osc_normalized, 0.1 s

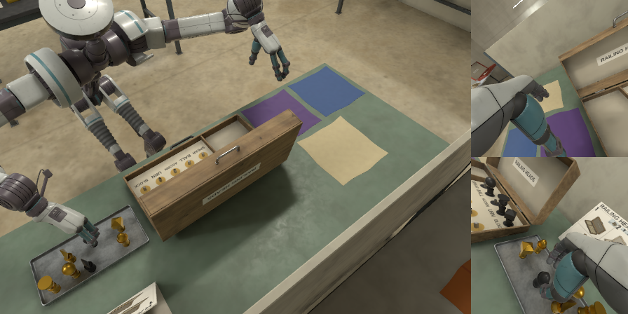R 666 -473 92, 0 0 -100, 95 31 0, 50, tips 21 23 153, 30 93 155, 5 93 155. L 752 369 308, 0 0 -100, -100 0 0, 119, tips 22 14 152, 30 -130 154, 6 -130 154. Base. Camera 1358 -429 1056, -43 43 -79, 74 67 -4

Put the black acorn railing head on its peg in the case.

[0.000, 0.000, -0.042, 0.000, 0.000, 0.000, 0.16, 0.000, 0.000, 0.000, 0.000, 0.000, 0.000, 0.000, 0.000, 0.000, 0.000, 0.000, 0.000, 0.000, 0.000, 0.000, -1.00, 0.000, 0.000, 0.000, 0.000, 0.000, 0.000, 0.000, 0.000, 0.000, 0.000, 0.000, 0.000]
